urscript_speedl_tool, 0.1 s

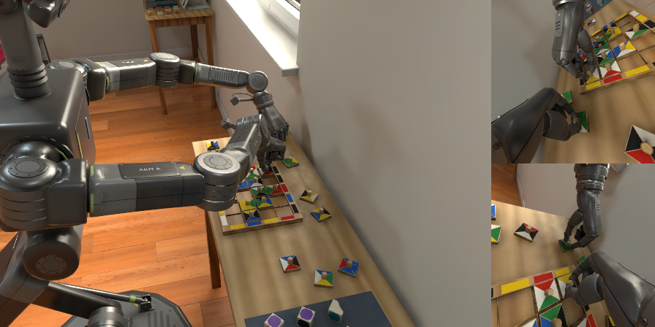R 57 745 1016, 0 100 0, 55 0 83, 2, tips 15 35 124, 16 60 125, 7 45 64, -10 42 58, -22 41 52. L 79 753 1135, 0 100 0, -58 0 82, 2, tips 15 -35 125, 16 -60 126, 6 -44 74, -10 -40 66, -21 -39 59. Base. Camera 781, -1 58 81, 100 1 0

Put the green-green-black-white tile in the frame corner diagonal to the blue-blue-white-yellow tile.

speedl(in_tool([0.000, 0.000, 0.000, 0.00, 0.00, 0.00]), a=5) # right
rq_move(245) # right
set_thumb([-0.001, -0.014, 0.002]) # right
set_index([0.000, 0.000, 0.000]) # right
set_middle([0.000, 0.000, 0.000]) # right
set_ring([0.000, 0.000, 0.000]) # right
set_little([0.000, 0.000, 0.000]) # right
speedl(in_tool([0.000, 0.000, 0.000, 0.00, 0.00, 0.00]), a=5) # left
rq_move(255) # left
set_thumb([0.011, -0.010, -0.017]) # left
set_index([0.008, 0.035, -0.016]) # left
set_middle([0.000, 0.001, -0.010]) # left
set_ring([0.000, 0.000, 0.000]) # left
set_little([0.000, 0.000, 0.000]) # left
set_base([0.000, 0.000, 0.00])
